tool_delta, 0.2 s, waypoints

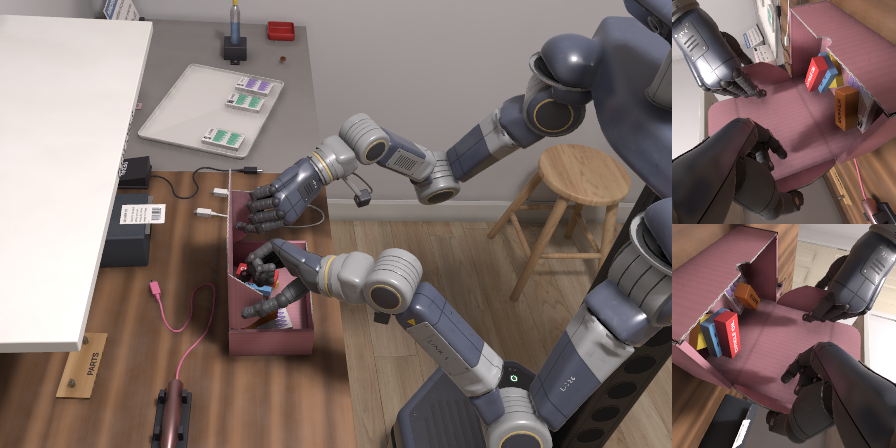R -77 766 829, -87 48 12, -14 -1 -99, 23, tips 15 21 124, 15 74 125, 6 43 74, -10 40 66, -22 39 60. L -62 765 651, -84 47 -28, 31 0 -95, 28, tips 15 -15 125, 15 -74 125, 6 -43 75, -10 -40 66, -22 -39 59. Base. Camera 904, 7 68 73, 100 -10 0

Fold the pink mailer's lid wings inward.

R509518485486500492501t500500501i501500500m500500500r500500500l500500500 L508482485514500508495t500495499i500500501m500500500r500500500l501500500 B500500500
